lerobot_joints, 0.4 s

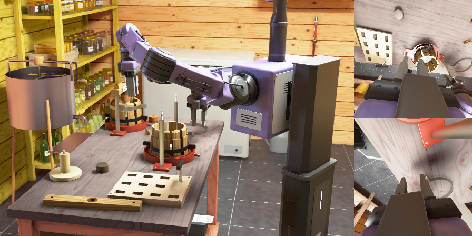R joints 81 25 93 104 -62 -115 8, 440 -30 87, 2 -6 -100, 94 34 0, 36. L joints 152 65 44 104 -22 -119 104, 448 346 289, -4 -4 -100, 53 -85 1, 27. Torso joints 700. Base. Camera -874 1520 712, 65 -70 -28, -73 -68 0
{"right_j1.pos": 80.7, "right_j2.pos": 24.8, "right_j3.pos": 93.0, "right_j4.pos": 104.1, "right_j5.pos": -62.0, "right_j6.pos": -115.4, "right_j7.pos": 7.6, "right_grip.pos": 39, "left_j1.pos": 151.5, "left_j2.pos": 64.7, "left_j3.pos": 43.7, "left_j4.pos": 104.2, "left_j5.pos": -21.9, "left_j6.pos": -119.4, "left_j7.pos": 103.6, "left_grip.pos": 29, "t1.pos": 699.5, "forward.pos": 0.0, "left.pos": 0.0, "turn_left.pos": 0.0}

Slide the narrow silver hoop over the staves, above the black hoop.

{"right_j1.pos": 71.5, "right_j2.pos": 25.0, "right_j3.pos": 97.6, "right_j4.pos": 93.8, "right_j5.pos": -76.2, "right_j6.pos": -114.5, "right_j7.pos": -29.7, "right_grip.pos": 39, "left_j1.pos": 160.3, "left_j2.pos": 73.2, "left_j3.pos": 45.0, "left_j4.pos": 100.8, "left_j5.pos": -13.2, "left_j6.pos": -142.1, "left_j7.pos": 111.5, "left_grip.pos": 29, "t1.pos": 699.8, "forward.pos": -0.2, "left.pos": 0.0, "turn_left.pos": 0.0}
